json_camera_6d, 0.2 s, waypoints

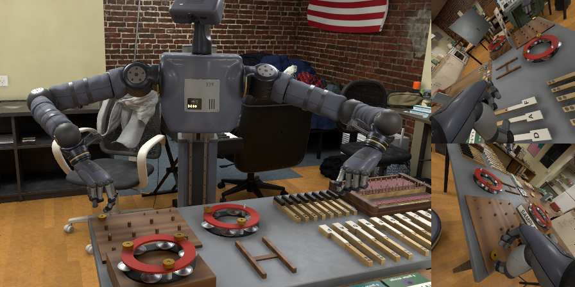R -330 178 1284, -3 96 27, 87 16 -46, 30, tips 15 24 125, 24 70 126, 6 70 126, -10 40 66, -21 39 60. L 370 140 1218, -3 96 27, 82 -13 56, 31, tips 16 -15 107, 16 -79 108, 6 -44 74, -9 -40 66, -21 -39 59. Base. Camera 584, 3 -96 -27
{"right": {"position": [-0.330, 0.178, 1.284], "rotation": [0.486, -0.220, 0.846, 0.873, 0.159, -0.460], "gripper": 0.030, "thumb": [0.015, 0.024, 0.125], "index": [0.024, 0.070, 0.126], "middle": [0.006, 0.070, 0.126], "ring": [-0.010, 0.040, 0.066], "little": [-0.021, 0.039, 0.060]}, "left": {"position": [0.370, 0.140, 1.218], "rotation": [-0.574, -0.235, 0.785, 0.818, -0.129, 0.560], "gripper": 0.031, "thumb": [0.016, -0.015, 0.107], "index": [0.016, -0.079, 0.108], "middle": [0.006, -0.044, 0.074], "ring": [-0.009, -0.040, 0.066], "little": [-0.021, -0.039, 0.059]}, "base": [0.000, 0.000, 0.000]}

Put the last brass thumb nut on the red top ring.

{"right": {"position": [-0.330, 0.183, 1.287], "rotation": [0.486, -0.220, 0.846, 0.873, 0.160, -0.460], "gripper": 0.033, "thumb": [0.015, 0.022, 0.125], "index": [0.024, 0.070, 0.126], "middle": [0.006, 0.070, 0.126], "ring": [-0.010, 0.040, 0.066], "little": [-0.021, 0.039, 0.059]}, "left": {"position": [0.370, 0.140, 1.218], "rotation": [-0.574, -0.235, 0.785, 0.818, -0.129, 0.560], "gripper": 0.031, "thumb": [0.016, -0.015, 0.107], "index": [0.015, -0.079, 0.108], "middle": [0.006, -0.043, 0.073], "ring": [-0.009, -0.040, 0.066], "little": [-0.021, -0.039, 0.060]}, "base": [0.000, 0.000, 0.000]}
